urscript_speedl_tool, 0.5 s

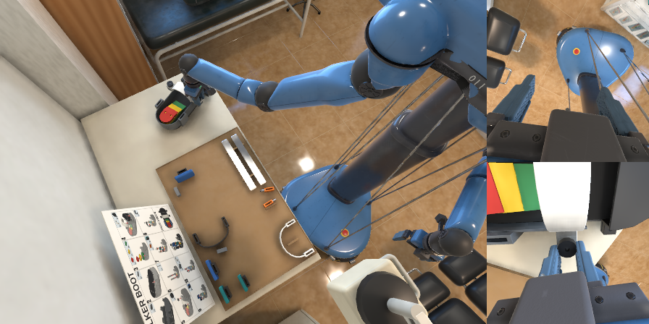R -201 1031 661, 0 100 1, 41 0 91, 25. L 572 1016 50, 0 100 0, -78 0 63, 94. Base. Camera 1121, -1 94 34, 100 1 0

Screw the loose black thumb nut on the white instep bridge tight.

speedl(in_tool([-0.056, -0.107, 0.000, 0.01, 0.00, 0.42]), a=5) # right
rq_move(255) # right
speedl(in_tool([0.000, 0.000, 0.000, 0.00, 0.00, 0.00]), a=5) # left
rq_move(0) # left
set_base([0.000, 0.000, 0.002])
